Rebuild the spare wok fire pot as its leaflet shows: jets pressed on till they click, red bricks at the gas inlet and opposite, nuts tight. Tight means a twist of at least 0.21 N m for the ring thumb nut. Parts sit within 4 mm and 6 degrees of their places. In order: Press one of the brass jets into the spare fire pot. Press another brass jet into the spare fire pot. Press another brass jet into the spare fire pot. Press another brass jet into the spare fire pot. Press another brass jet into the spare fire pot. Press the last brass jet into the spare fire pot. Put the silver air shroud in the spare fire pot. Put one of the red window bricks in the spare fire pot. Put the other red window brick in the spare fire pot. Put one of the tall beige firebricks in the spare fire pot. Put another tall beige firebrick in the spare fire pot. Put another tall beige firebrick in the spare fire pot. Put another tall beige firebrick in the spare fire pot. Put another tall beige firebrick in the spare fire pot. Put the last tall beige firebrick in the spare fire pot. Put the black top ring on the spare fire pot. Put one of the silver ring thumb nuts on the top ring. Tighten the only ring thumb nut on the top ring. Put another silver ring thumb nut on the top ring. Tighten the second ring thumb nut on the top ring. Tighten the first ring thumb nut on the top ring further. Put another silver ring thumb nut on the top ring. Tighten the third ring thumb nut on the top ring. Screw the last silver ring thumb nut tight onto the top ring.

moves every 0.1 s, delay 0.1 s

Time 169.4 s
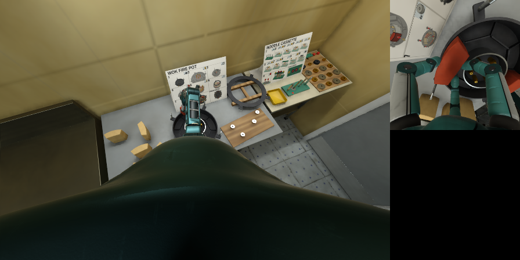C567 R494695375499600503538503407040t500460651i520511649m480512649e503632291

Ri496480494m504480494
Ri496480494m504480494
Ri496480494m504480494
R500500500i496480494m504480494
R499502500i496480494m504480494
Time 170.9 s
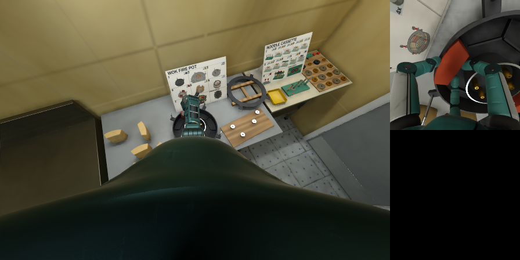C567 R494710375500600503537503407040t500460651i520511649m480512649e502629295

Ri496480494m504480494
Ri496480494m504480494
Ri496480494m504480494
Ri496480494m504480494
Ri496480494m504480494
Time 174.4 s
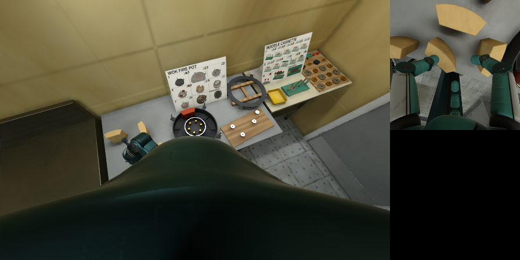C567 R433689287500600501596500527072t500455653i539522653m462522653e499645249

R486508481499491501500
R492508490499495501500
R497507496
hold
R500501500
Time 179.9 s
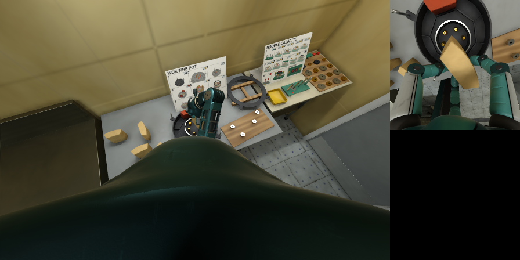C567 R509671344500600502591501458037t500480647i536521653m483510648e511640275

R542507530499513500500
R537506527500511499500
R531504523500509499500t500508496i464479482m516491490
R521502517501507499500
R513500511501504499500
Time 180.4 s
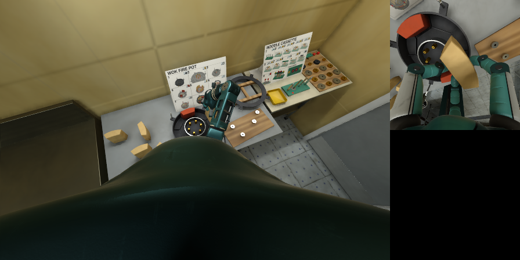C567 R528675357499600499581500441037t500480647i536521653m483510648e519633286

R506499504501502499500
hold
hold
R499497500
hold
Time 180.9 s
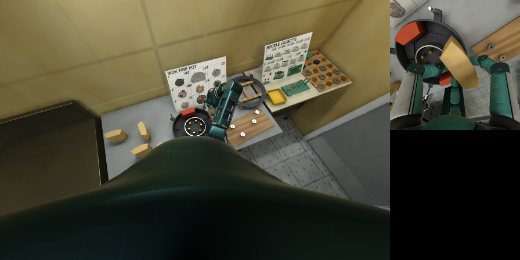C567 R531676359500600500579500439037t500480647i536521653m483510648e521631288

hold
hold
hold
hold
R499496499
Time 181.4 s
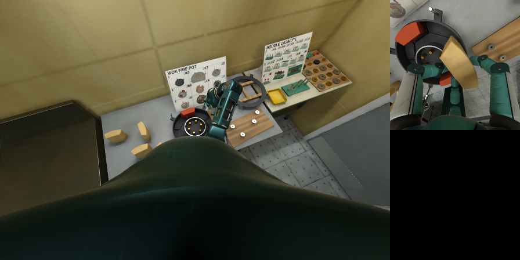C567 R531676359500600500579500439037t500480647i536521653m483510648e521631288

hold
hold
hold
R500498499501500499500
R499499498501500498500
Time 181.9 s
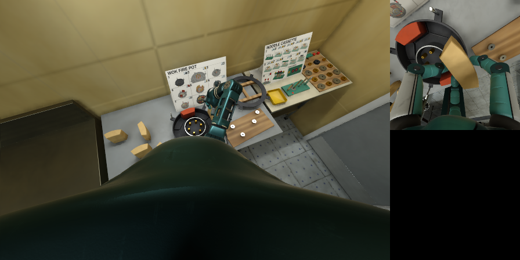C567 R531676359500600500579500439037t500480647i536521653m483510648e521631288

R498501498502501497500
R498504498502501496500
R498510499502501496500
R499516499
R499523499501500498500
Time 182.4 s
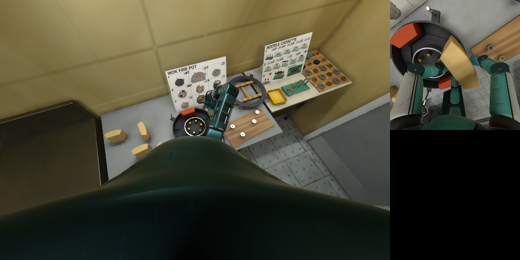C567 R530680359505600503578498438037t500481647i536521653m483510648e519633286

R500526499
R500527499
R500527499
R500526499
R500524499
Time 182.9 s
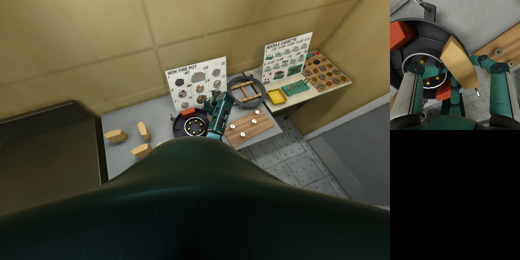C567 R530693359506600503578497438037t500481647i536521653m483510648e518635284

R500519500
R500514500
R500508500
R500504499
hold
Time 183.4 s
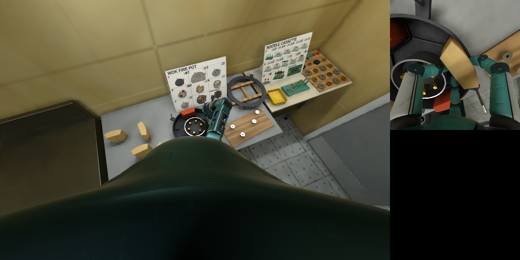C567 R530704359506600503578497438037t500481647i536521653m483510648e518634285

hold
R500498499500500500500
hold
hold
hold
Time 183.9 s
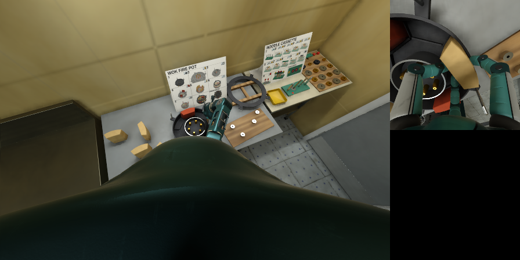C567 R530705359506600503578497438037t500481647i536521653m483510648e519634285

hold
hold
R500499500
hold
hold
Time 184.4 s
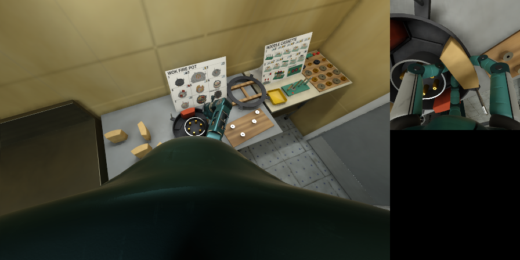C567 R530705359506600503578497438037t500481647i536521653m483510648e519634285

R500500500
Rt500501499i471483488m508495495
R500499500t500488503i487493496m493504502
R500498500t500479505i499499499m482510504
R500494499t500479505i500500499m480511504
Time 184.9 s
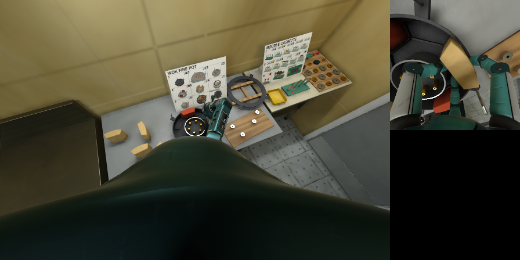C567 R530705359506600503578497438044t500474649i535520653m480512649e519634286

R499488499t500484503i502501500m483510503
R499479499t500495501m493504501
R499470499t500501500m499500500
R497463497500499501500m502499500
R493461495500497501500t500501500m501499500
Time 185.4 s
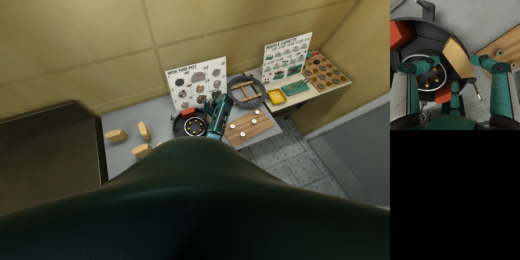C567 R530694359506600504578497438070t500457653i537521653m462522653e518635284

R486466490500493501500
R479474485501489501500
R469486477501485502500
R462495472502481502500
R458500469502479502500
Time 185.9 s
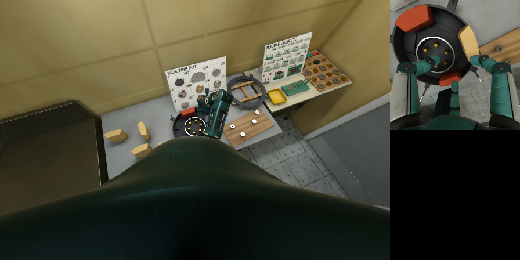C567 R519681351503600506588501453069t500458653i537521653m463521653e515638279

R457503468503478502500
R456504468503478502500
R456505468503478502500
R456504468503478502500
R456504468504478502500
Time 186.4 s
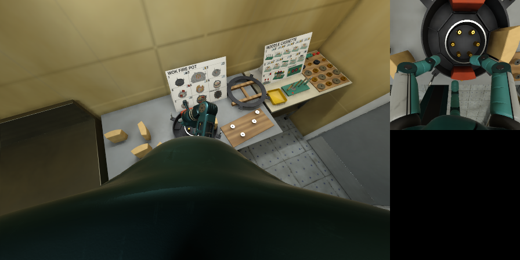C567 R497682335497599513599505491069t500458653i537521653m463521653e507643264

R456504467505478501500
R456504467505478501500
R456504467505478501500
R457504469505478500500
R460507471505480500500
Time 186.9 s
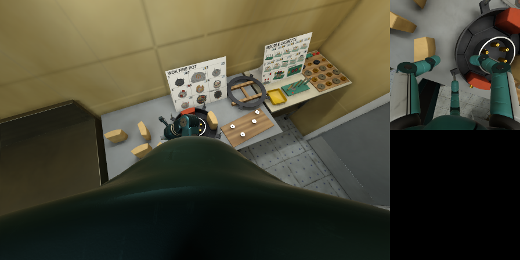C567 R473684318490598519595504531069t500458653i537521653m463521653e504645250

R464509474504483500500
R472510479503486500500
R480510485503490500500
R488510492502494501500
R495508496
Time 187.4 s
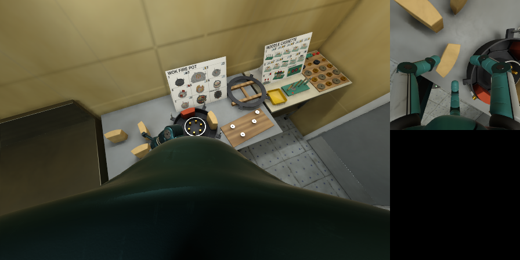C567 R458689307486596523584500554069t500458653i537521653m463521653e505645243

R499505499
R500502500
hold
hold
hold
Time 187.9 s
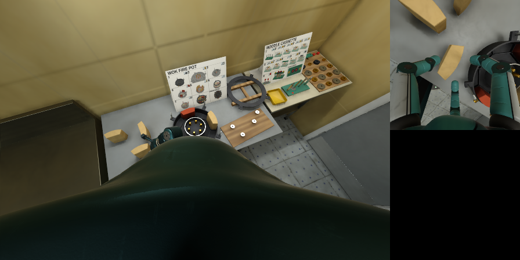C567 R457691306484596523583500555069t500458653i537521653m463521653e505645242

hold
hold
R500499501
hold
hold
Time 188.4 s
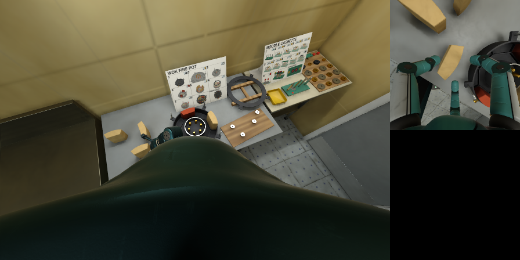C567 R457690307484596523583500555069t500458653i537521653m463521653e505645243

hold
R500505500
R500511500
R500520500
R500526500
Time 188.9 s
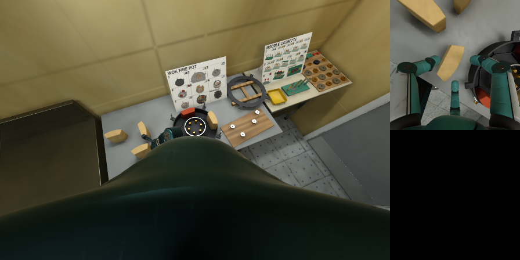C567 R457693307484596523583500555069t500458653i537521653m463521653e505645242

R500528500
R500526500
R500519500
R500511500t500504500i497498500m503499500
R500504500t500510500i492496500m507496500
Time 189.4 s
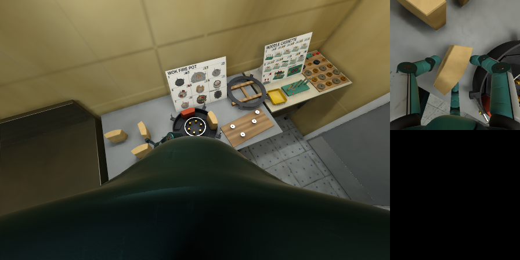C567 R457706307484596523583500555068t500458653i537521653m463521653e505645242

Rt500513500i489494500m511494500
Rt500508500i489494500m511494500
Rt500502499i498499499m501499499
Rt500514495i485491494m514492494
Rt500526488i472484484m528484485
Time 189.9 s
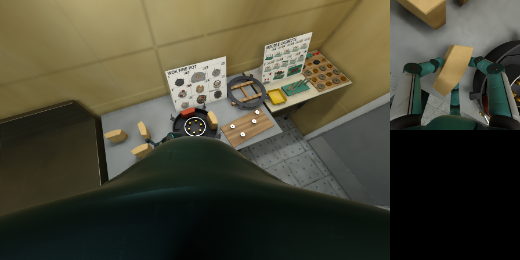C567 R457706307484596523583500555052t500466653i529517653m470517653e505645242

R500500500500499500500t500534483i463479477m536479478
Rt500535483i467481480m532481481
R501500500t500536483i473483483m528483483
R501500500i474483484m527483484
R502500500i474483484m527482484
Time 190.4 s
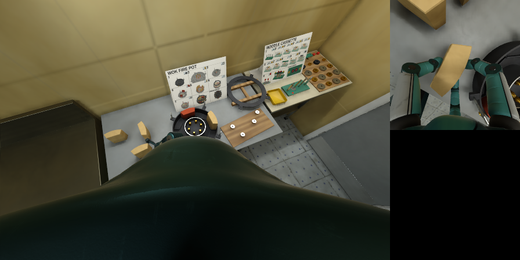C567 R458707307484596522583501556042t500464653i522513650m477514650e505645242

R502499501i474482484m526482484
Ri475482484m526481484
Ri475482484m525481484
R501494501501500500500i476481484m524481484
R500487503503500500500i476481484m524480484
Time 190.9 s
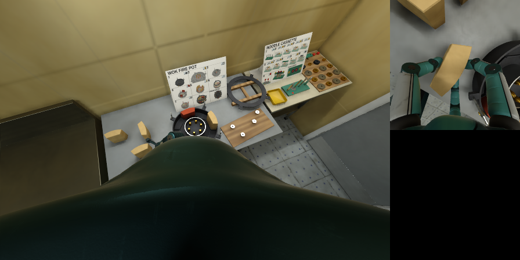C567 R458707307484596522583501556042t500464653i522513650m477513650e505645243

R496474512507500502500i477480484m523480484
R492461521512499504500i477480484m523479484
R488445534520497506500i478479484m522479484
R486439543526494506500i478479484m522479484
R486441547529489502500i479479485m522479485
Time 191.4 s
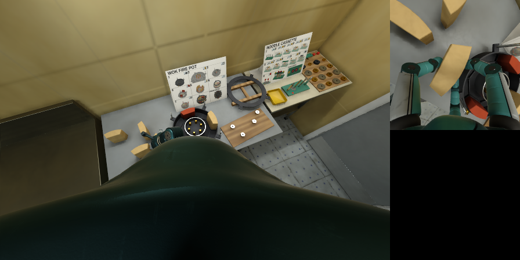C567 R455688318478588542582493557042t500464653i522512650m477513650e505645243

R489450546529484496500t500537482i479479485m521478485
R492463543528478488500i480479485m521478485
R495477538525475481500i480479485m520478485
R497490531521473476500i481478486m520478485
R498497525518472472500i481478486m519478485
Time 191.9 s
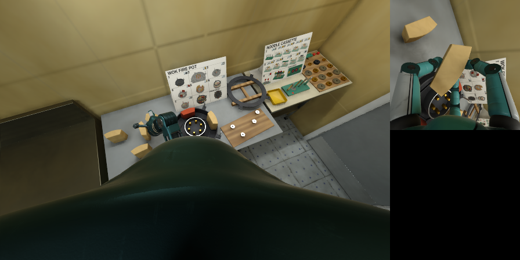C567 R450669340471567568557455569041t500464653i522512650m478513650e500645254

R499502517515471470500i482478486m519478486
R501505511512471469500i483478487m516479488
R503506506510470468500t500539482i484478487m515479488
R504506502509470468500i484478487m514479488
R505505499508469468500i485478488m513478489
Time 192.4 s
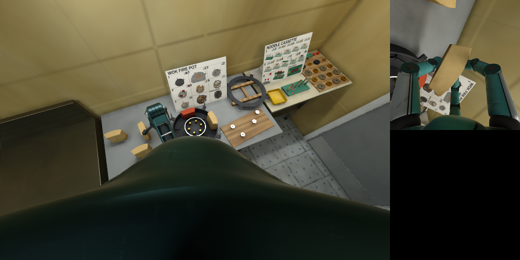C567 R450672349469566568478425563040t500463653i521512650m480512649e494642265

R507503498508469469500i485477488m513478489
R509501496507468469500i486477488m512478489
R512500494507467469500i486477488m512478490
R515500491505466468500i487476488m511478489
R519499487502465468500t500539481i488476488m510478489
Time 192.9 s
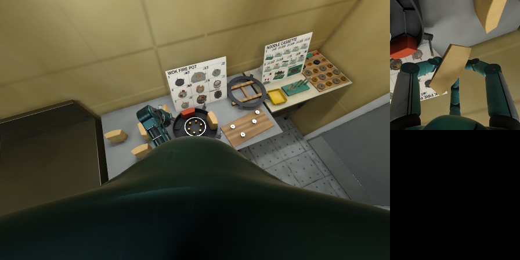C567 R454674347471576558415451521040t500463653i521512650m480512650e491642265

R524498484498464467500i488476489m510477490
R528499481495463466500i488476489m510477490
R531499478492463467500i488476489m509477490
R533499475488462469500i488476489m509477490
R535499473483462471500i488476489m509477490
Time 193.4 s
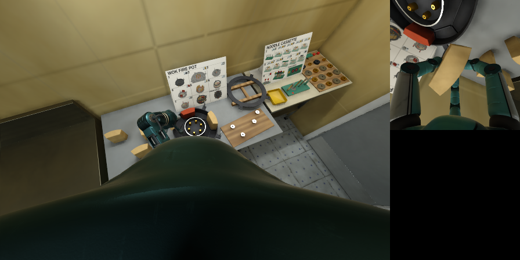C567 R468675338489593536409504459040t500463653i521512650m480512649e494644259

R536500470480463473500i488476489m509477490
R537500466476466476500i488476489m509477490
R536500463473470479500i488476489m509477490
R527499471478478485500i488476489m509477490
R516499481485486491500i488476489m509477490
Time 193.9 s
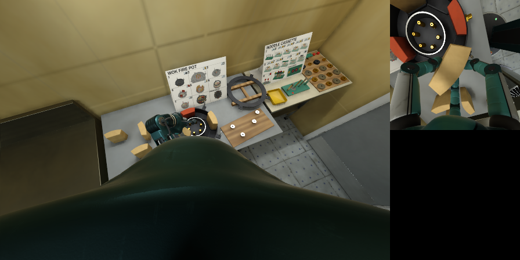C567 R487676320520598496453506412040t500463653i521512650m480512650e498645254

R507498491493493496500i488476489m509477490
Ri488476489m509477491
Ri488476489m509477491
Ri488476489m509477491
Ri488476489m509477491
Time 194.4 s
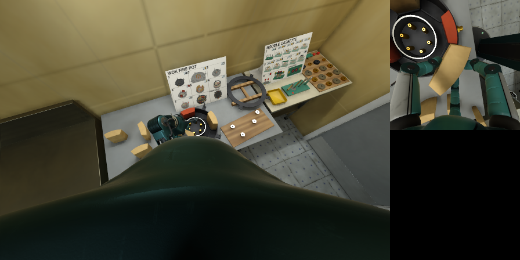C567 R490676317526596489462500408040t500463653i521512650m480512650e499645253

Ri488476489m509477490
Ri488476489m509477490
Ri488476489m509477490
Rt500540480i488476489m509477491
Ri489476489m509477491
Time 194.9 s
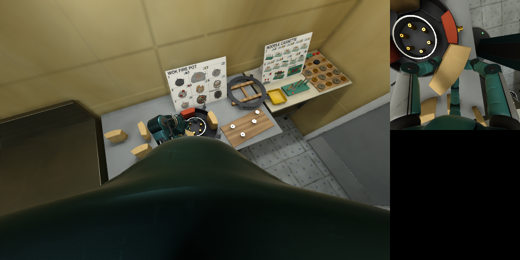C567 R490676317525596489462500408040t500463653i521512650m480512650e499645253

Ri489476489m509477491
Ri489476489m509477491
R500498499i489476489m509477491
Ri489476489m509477491
Ri489476489m508478491
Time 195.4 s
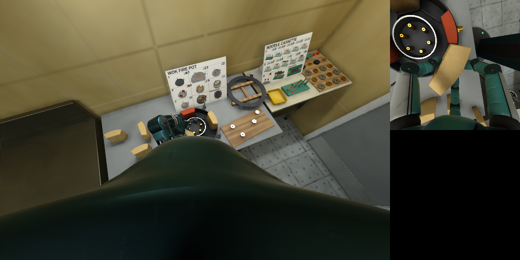C567 R490677317525596489462500408040t500463653i521512650m480512650e499645253

R500497499i489476489m508478491
Ri489476489m508478491
Ri489476489m508478491
Ri489476489m508478491
R500498499501500501500i489476489m508478491
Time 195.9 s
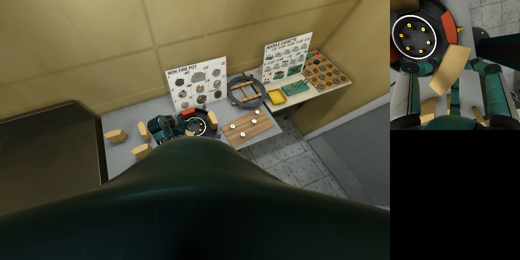C567 R490676317525596489462500408040t500463653i521512650m480512650e499645253

R501499498502499502500i489477490m508478492
R502501498503498502500i489477490m508478492
R502506497503498502500i489477490m508478492
R501513498503498502500i489477489m508478491
R501520499i489477490m508478492
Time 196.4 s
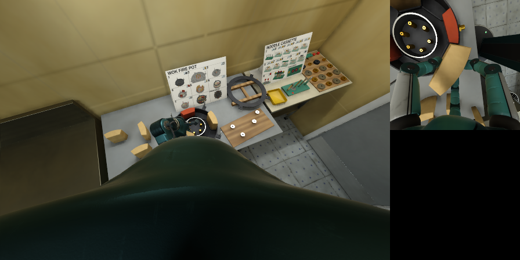C567 R491679316522597493464502407040t500463653i521512650m480512650e501645250

R500525500i489477490m508478492
R500527500i489477490m508478492
R500528499i489477490m508478492
R500527499i489477489m508478491
R500526499i489477489m508478491
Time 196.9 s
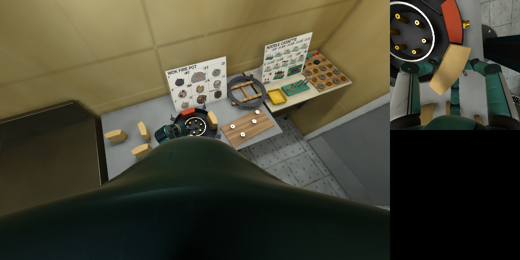C567 R491694316522597494464502407040t500463653i521512650m480512650e504645246

R500522500i489477490m508478492
R500517500i489477490m508478492
R500511500i489477490m508478492
R499506499i489477489m508478491
R499502499i489477489m508478491
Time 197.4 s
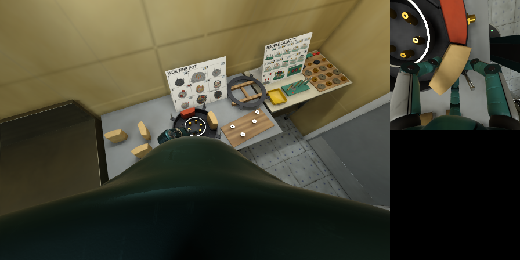C567 R491704316522597494465502407040t500463653i521512650m480512650e504645245

Ri489477490m508478492
Ri489477490m508478492
Ri489477490m508478492
Ri489477489m508478491
Ri489477489m508478491
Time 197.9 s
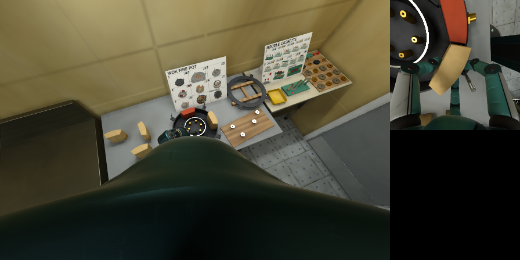C567 R491705316522597494465503407040t500463653i521512650m480512650e504645245

Ri489477490m508478492
R501499500500500500500t500522493i492490496m506490497
Rt500499500i499500500m501500500
Ri501500500m499500500
R500498500t500499500i501501500m498501500
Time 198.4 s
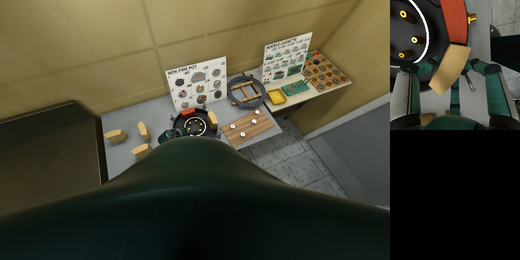C567 R491705316522597494465502407042t500460653i521512650m479512650e504645245

R500496500t500500499i502501500m498501500
R500491500t500499500i502501500m498501500
R500483499t500496500i510506501m490506501
R500474500t500497499i512507501m488507501
R498466500t500500499m491505501
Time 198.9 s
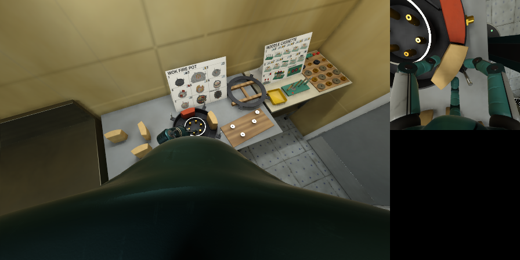C567 R491700316522597495465503407055t500457653i528516651m472516651e504645245

R495460502t500503500i504502501m496502501
R488463505499498501500t500501500i503502501m496502501
R479472508499497502500
R468485512500496503500t500499500
R459496515500495504500
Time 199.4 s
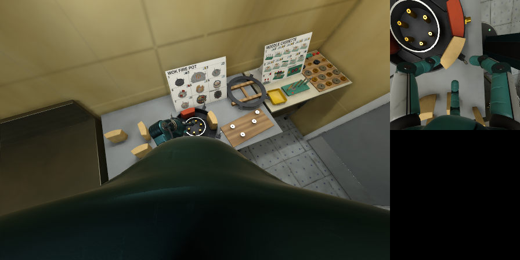C567 R484683319520598495467502406067t500458652i536521652m464521652e501645250

R453504518500494505500
R450507519500494505500
R449509519500494505500
R449509519500493506500
R449509519501493506500
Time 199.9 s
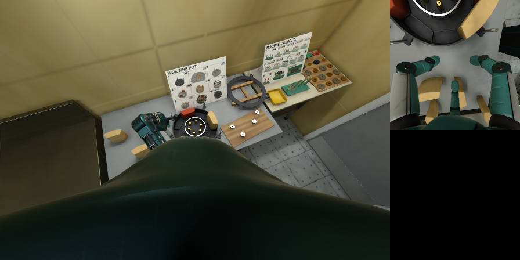C567 R459685328513599496477499403068t500458652i536521652m463521652e490643262

R449509519501494506500
R449509518501494505500
R450509518501494505500
R454508517502494505500
R461507515502495505500
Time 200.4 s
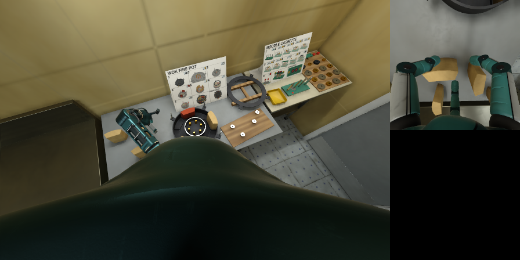C567 R433690337505600498489499401068t500458652i536521652m463521652e476636273

R471505511501496504500
R481503507501497503500
R490501504
hold
hold
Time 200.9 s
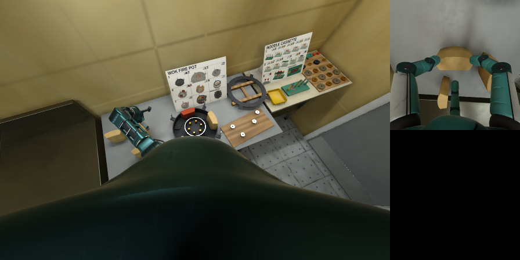C567 R421692342500600500494500400068t500458652i536521652m463521652e468630279

R500500500
hold
hold
hold
hold
